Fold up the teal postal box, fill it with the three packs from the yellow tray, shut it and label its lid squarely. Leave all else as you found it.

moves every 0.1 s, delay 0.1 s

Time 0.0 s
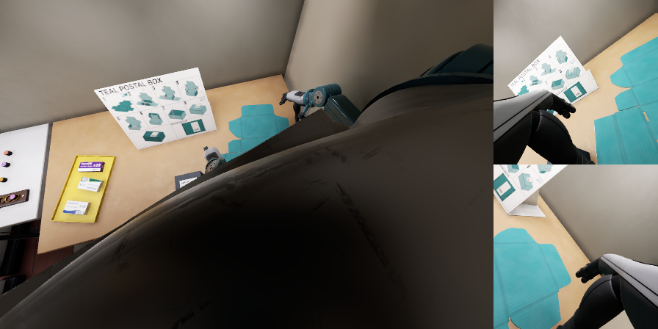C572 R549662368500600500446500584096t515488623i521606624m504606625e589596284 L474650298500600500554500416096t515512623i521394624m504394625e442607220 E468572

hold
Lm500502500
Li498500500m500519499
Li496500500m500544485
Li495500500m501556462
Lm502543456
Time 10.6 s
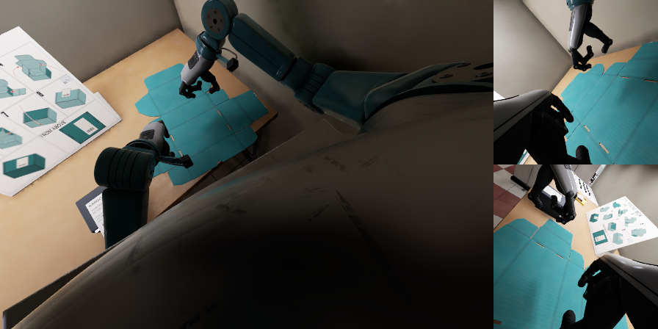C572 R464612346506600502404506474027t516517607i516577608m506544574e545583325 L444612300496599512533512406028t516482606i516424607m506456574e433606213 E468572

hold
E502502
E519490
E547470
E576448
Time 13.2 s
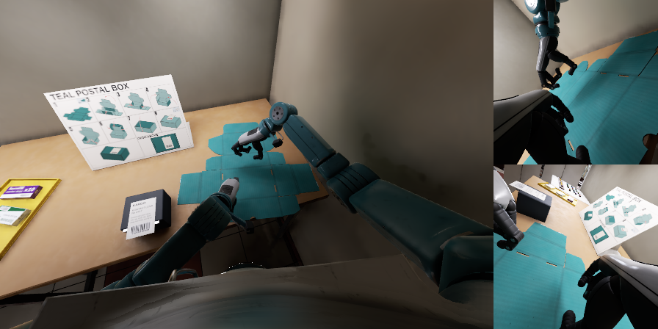C554 R507633348502600490403504523028t516517607i516577608m506544574e568590293 L491635308502599512488512402028t516482606i516424607m506456574e432612235 E494554

R515528483510495494500 L509514495
R506528490506497496500 L508512496500501500500
R502524496 L507510497
R501519499 L505508498
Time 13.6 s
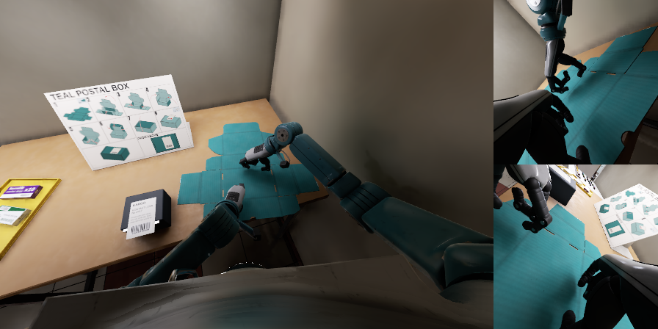C554 R510643344507600498402507520028t516517607i516577608m506544574e573595286 L495640306502599512487512402028t516482606i516424607m506456574e434613233 E494554

R500511500 L503504498
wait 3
R500502499
R500503499
R500504499
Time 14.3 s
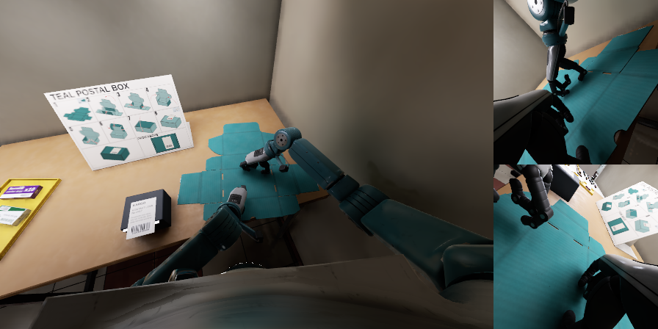C554 R510645345506600499402506520027t516517607i516576607m506544574e572596286 L495640306502599512487512402028t516482606i516424607m506456574e434613233 E494554

R501505499
hold
Ri499502502
R501504499
Ri499502503
hold
R500505503
R500505510i499503503
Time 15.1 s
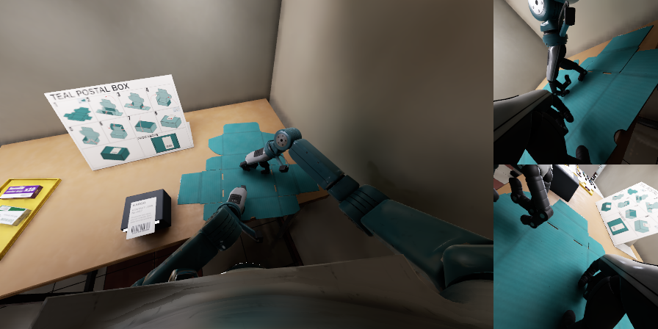C554 R509645345506600499402506520027t516517607i516575607m506544574e572595286 L495640306502599512487512402028t516482606i516424607m506456574e434613233 E494554

R500505517
R500506519i499505504
R500506515i498506504
R501505508500500498500i498507504
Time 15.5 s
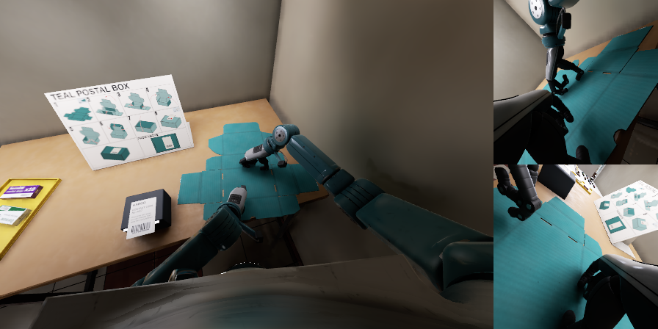C554 R508645352505600498402505520026t516517607i517574607m506544574e568592291 L495640306502599512487512402028t516482606i516424607m506456574e434613233 E494554

R502506502i498507503
Ri498508504
hold
R501497497500501500500i498508504
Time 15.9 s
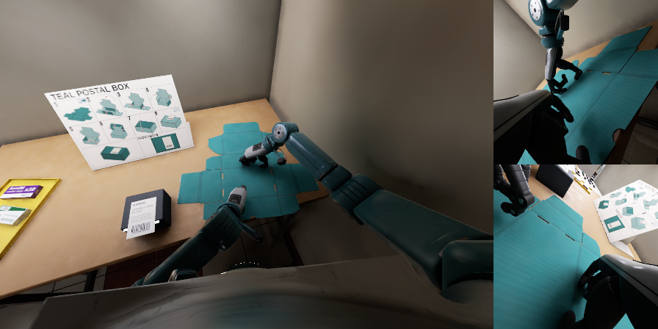C554 R508645352506600499402506519026t516517607i517574607m506544574e567592291 L495640306502599512487512402028t516482606i516424607m506456574e434613233 E494554

R503489490500501501500i498509504
R505484485500501502500
R505481483501500503500i500497498
R504486487i501494497
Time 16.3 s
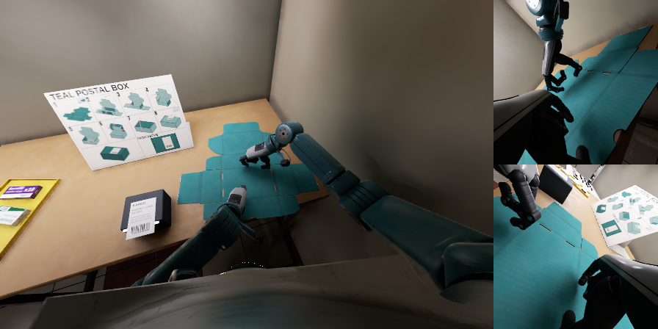C554 R510639346502600500402502520030t516517607i515582611m506544574e574595287 L495640306502599512487512402028t516482606i516424607m506456574e434613233 E494554

R502493494500500501500
hold
Ri500499499
hold
Rt501500501i500501502
Rt502496508i499507510
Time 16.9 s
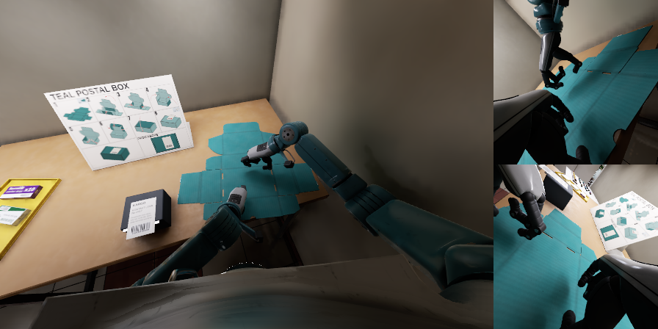C554 R511637345502600500402502520028t516517607i516577609m506544574e575595286 L495640305502599512487512402028t516482606i516424607m506456574e434613233 E494554

Rt502486515i498518516
Rt498476515i499523513
Rt499475509i501517507
Rt499484502
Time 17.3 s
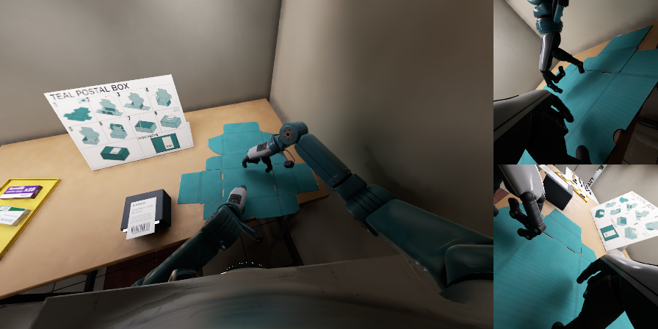C554 R511637345502600500402502520066t516492624i515602625m506544574e575595286 L495640305502599512487512402028t516482606i516424607m506456574e434613233 E494554

Rt499494500i501505500
Rt499497499
hold
Rt500506501i500496501
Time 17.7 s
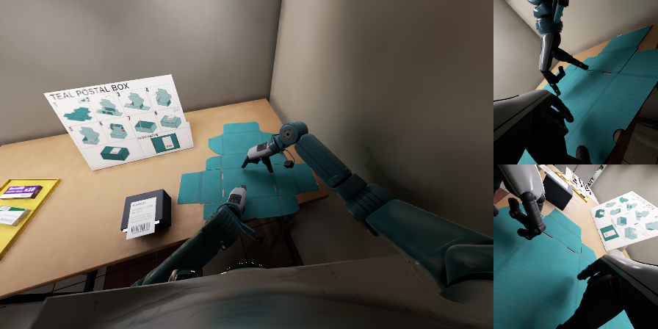C554 R511637345502600500402502520071t515488623i515604624m506544574e575595286 L495640305502599512487512402028t516482606i516424607m506456574e434613233 E494554

R500501500t500513501i500490501
Rt500515502i500487501
R500502500t500511501
Ri500491499
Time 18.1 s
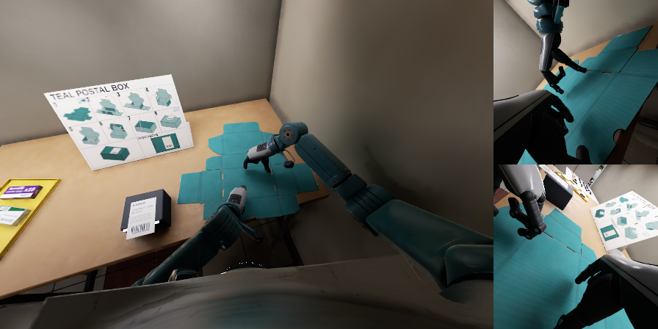C554 R511638345502600500402502520048t515504626i516590626m506544574e575595286 L495640305502599512487512402028t516482606i516424607m506456574e434613233 E494554

R500501500t500502498i500490500
R500501500t500506499i500496500
Rt500509500i500495500
R500501500t500504500i500494500
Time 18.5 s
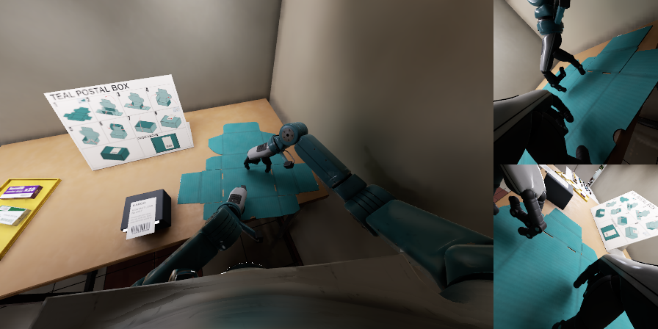C554 R511638345502600500402502520040t515509625i516583626m506544574e575595286 L495640305502599512487512402028t516482606i516424607m506456574e434613233 E494554

R500501500t500516499i501480497m500500497
R500502500t500502500i500499500m501500500
Rt500511499i500493499m500500499
Rt500495500i499510501m500500502
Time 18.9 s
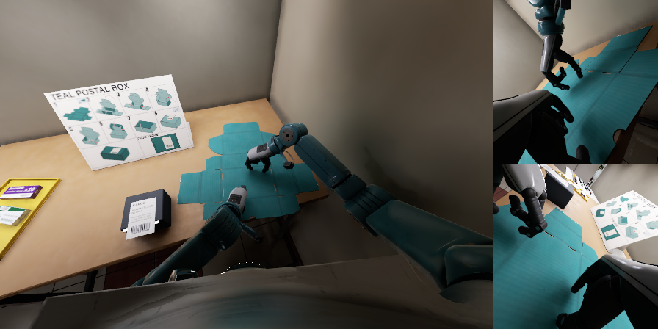C554 R511639345502600500402502520027t515517624i516574625m507543573e575595286 L495640305502599512487512402028t516482606i516424607m506456574e434613233 E494554

R500501500t500496500
R500502500m500500501
R500503500
R500503500
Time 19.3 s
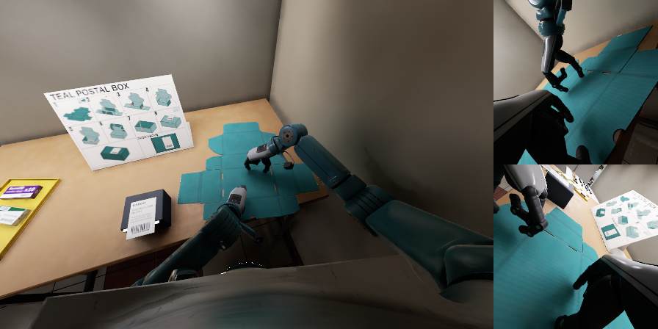C554 R511639345502600500402502520033t515514624i515580625m506543574e575595285 L495640305502599512487512402028t516482606i516424607m506456574e434613233 E494554

R500503500
R500503500
hold
hold
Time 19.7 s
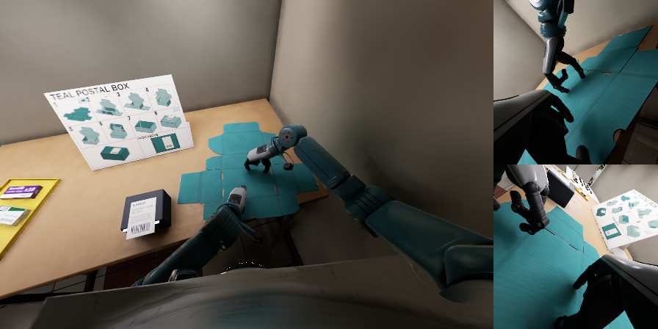C554 R511640345501600500402501520033t515513624i515580625m506543574e575596285 L495640306502599512487512402028t516482606i516424607m506456574e434613233 E494554

hold
R500502500
R500503500
R500505500i500501500
R500506500
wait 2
R501506501i500503501
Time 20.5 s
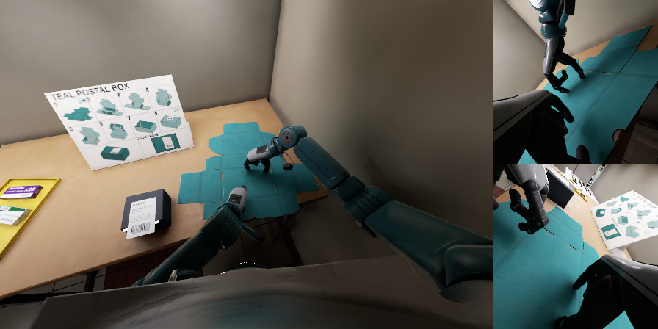C554 R510641345500600500402500520033t515513624i515579625m506543574e575596285 L495640306502599512487512402028t516482606i516424607m506456574e434613233 E494554

R500506507
R500506514
R500506519i499505500
R500506518i498505500
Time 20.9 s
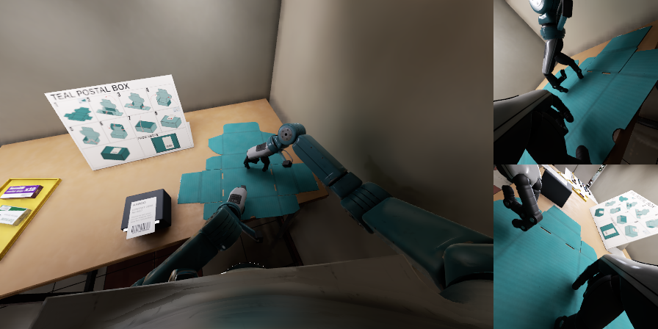C554 R510641350500600500402500520033t515513624i517578626m506543574e572594289 L495640306502599512487512402028t516482606i516424607m506456574e434613233 E494554

R500506512i498505500
Ri498504500
hold
R502506501i497504500
R501505500t499501500
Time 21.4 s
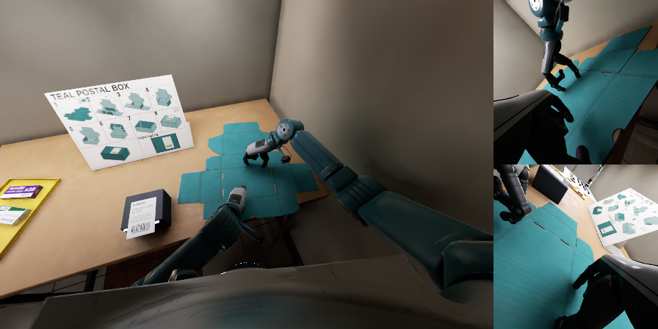C554 R509641352500600500402500520034t516513624i515580625m506543574e570592290 L495640306502599512487512402028t516482606i516424607m506456574e434613233 E494554

R497500495500500499500
R492496490500498499500
R486496485500497499500
R484498484500496499500i501498500
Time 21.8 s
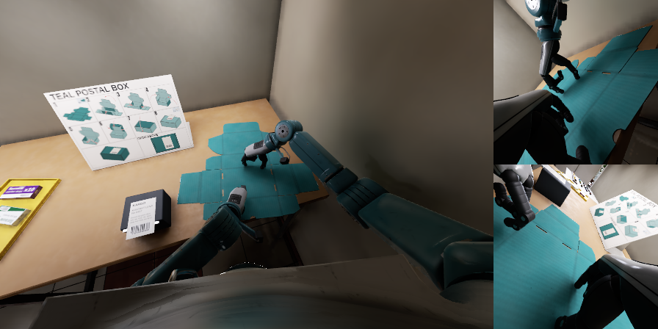C554 R505639347501600500401501517035t515514624i513583625m506543574e570593289 L495640305502599512487512402028t516482606i516424607m506456574e434613233 E494554

R487503486
R491506490500498500500
Ri501498500
R499503498
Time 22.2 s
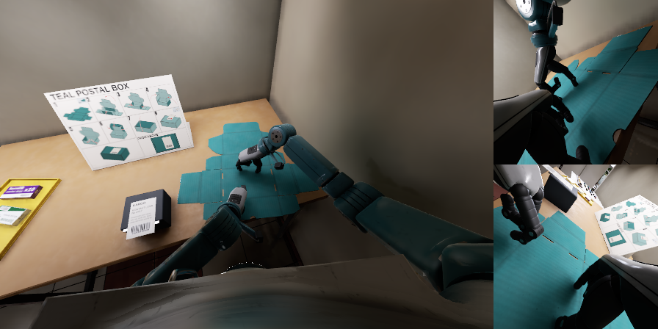C554 R502640344501600501401501514033t515514624i514581625m506543574e569595287 L495640306502599512487512402028t516482606i516424607m506456574e434613233 E494554

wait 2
Ri502500500
R501505499
R501508500
R501511499
R501514499i501501501
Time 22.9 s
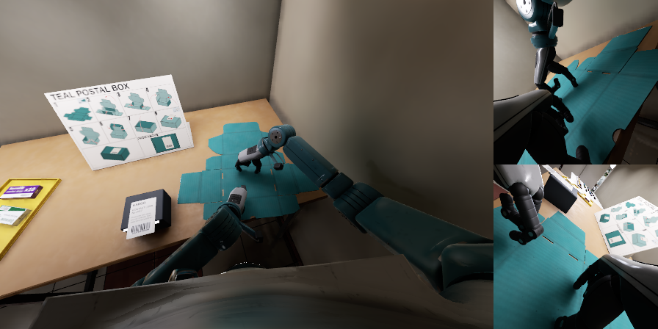C554 R502641345500600501401500514033t515513624i515579625m506543574e569595288 L495640306502599512487512402028t516482606i516424607m506456574e434613233 E494554

R502516497t500501500
R503518496i501503501
R504519494
R504520493i501504501
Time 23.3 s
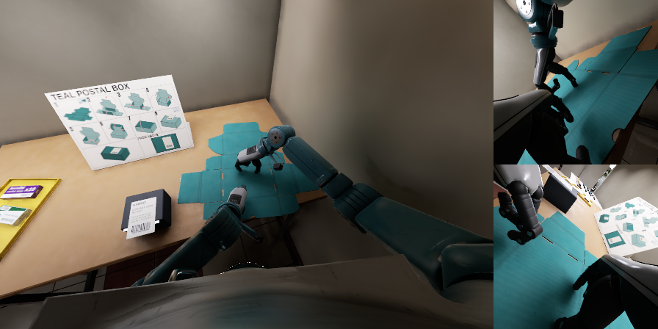C554 R501641345500600502401500515034t515512624i515578625m506543574e569595288 L495640306502599512487512402028t516482606i516424607m506456574e434613233 E494554

Rt500503500i501504501
Ri502505501
Rt501503500i502505501
hold
Rt502503501i502505501 L498501501
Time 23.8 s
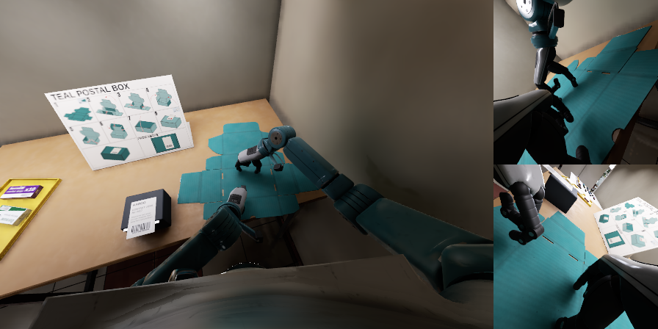C554 R502641344500600502401499515033t514513624i515579625m506543574e569596287 L495640306502599512487512402028t516482606i516424607m506456574e434613233 E494554

L493503497
Ri502505501 L488506493500499500500
Ri502505501 L485508490
L485508489
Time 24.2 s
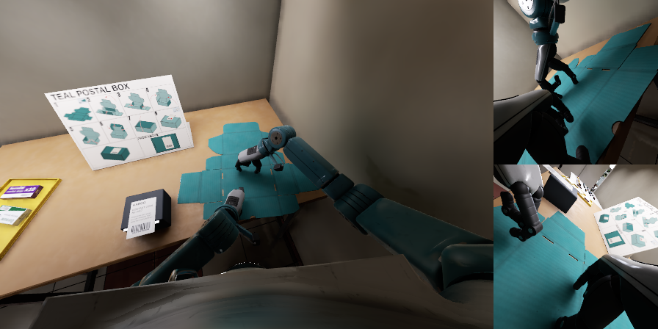C554 R502641345500600502401500515033t514513624i515579625m506543574e569595287 L491642303502599512487512402028t516482606i516424607m506456574e430613229 E494554

R502521494i502506501 L488509491
Rt503502500i503506501 L492509496
L496507503
L498503507
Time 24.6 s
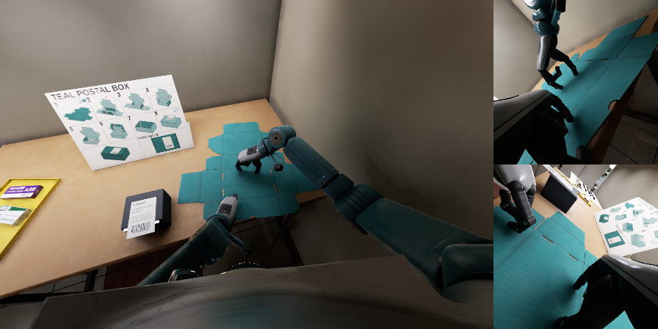C554 R502641345500600502401500515033t514513624i515579626m506543574e569596287 L488645300502599512487513402028t516482606i516424607m506456574e426612226 E494554

Ri503507500
hold
L499503505
hold
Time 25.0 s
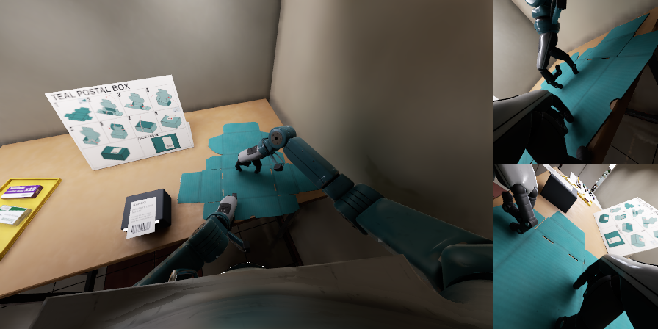C554 R502641345500600502401500515034t514513624i516581625m506543574e569596288 L488645301502599512487512401029t517484607i516424607m506456574e426612227 E494554

Rt504502501i502506501
L499503506t499498499
L498503508
Ri501505501 L498503509t499497499
L498503509
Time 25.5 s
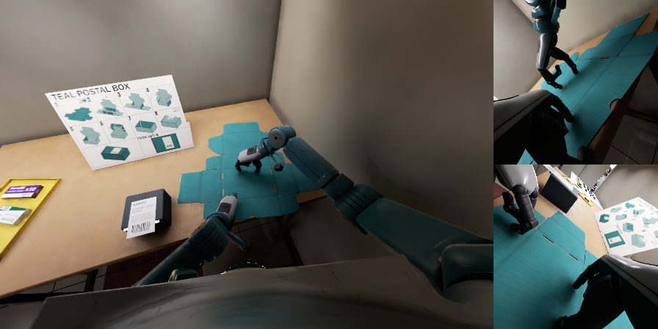C554 R502641345500600503401500515033t514514625i516581626m506543574e569596288 L488645301502599511487511401030t517485607i516424607m506456574e426612228 E494554

Rt505501500 L498501508t499496499
L499500508t498495499
L499498508
Rt506502500 L499495508t498494498
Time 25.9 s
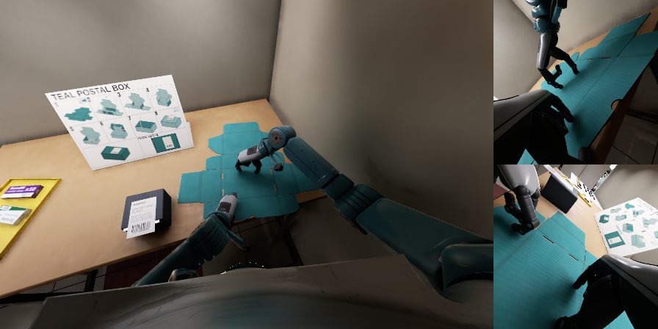C554 R502641345500600503401499514033t514513624i515580626m506543574e569596288 L488644301502599511487511401031t517485608i516424607m506456574e426612228 E494554

R502521495497499498500 L499493508t498493497
Ri501506500 L499491508t497493496
L499491509t497492496
Rt506502501 L499490510t497492496
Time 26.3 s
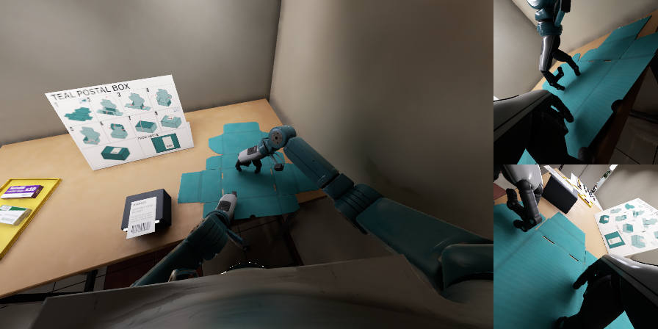C554 R502641345500600502401499514033t514514624i515581625m506543574e569595288 L487642302502599511487511401030t516484608i516424607m506456574e427612228 E494554

Ri502505500 L500489510
Rt507501501 L500488511t498492495
L500488511
L500488511t498493495
